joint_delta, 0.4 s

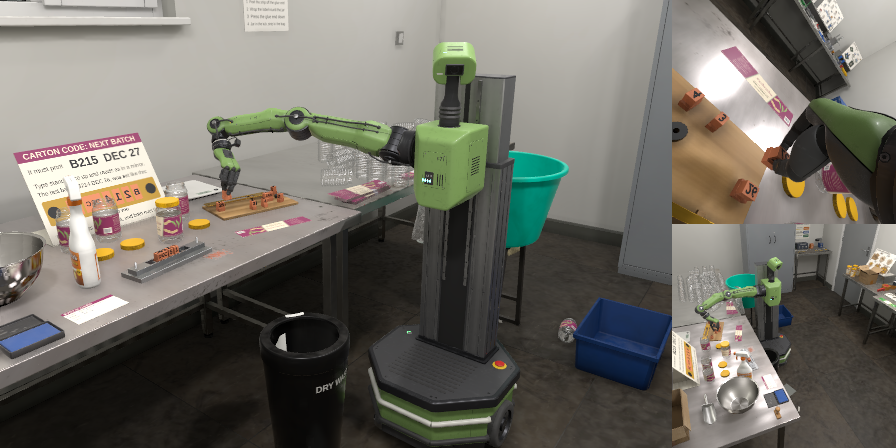R joints -50 111 28 97 41, 390 -639 91, 28 -6 -96, 23 97 1, 4, tips 15 32 124, 16 59 126, 7 44 65, -10 41 57. Torso joints 464. Base. Camera 1604 787 614, -74 -58 -33, -62 79 -1

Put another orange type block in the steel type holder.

R501500499502501496t501513496i502487495m500501497r500501498 B500500501
